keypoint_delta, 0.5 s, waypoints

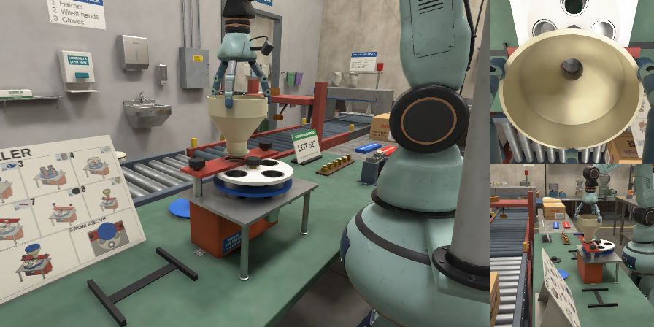R -20 56 716, 0 100 1, -95 1 -32, 142, tips 0 -82 146, 70 39 147, -70 39 147. Base. Camera 426, 1 30 95, 100 -2 0

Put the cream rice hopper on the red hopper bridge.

R496504499489500495512499503t500516504i482488505m517489505
